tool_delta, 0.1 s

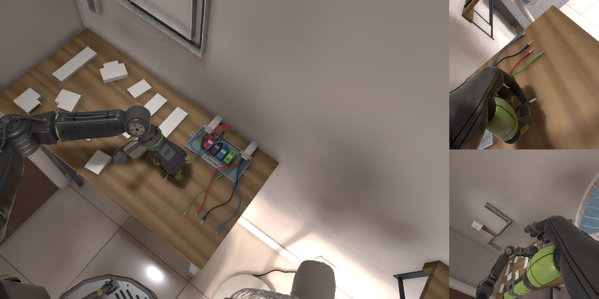R 36 659 -73, -68 1 73, 73 1 68, 96, tips 15 -12 123, 21 106 124, 4 106 125, -13 107 122, -28 104 102. L -54 1012 376, 1 100 1, -84 0 55, 0, tips 18 -39 106, 19 -55 108, 7 -46 61, -11 -43 55, -22 -42 50. Base. Camera 1043, 10 90 41, 99 -11 0

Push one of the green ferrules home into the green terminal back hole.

R500500500500500500500 L477485487500483496500t502484490i503515490m500500501r500500500l500500500 B500500500
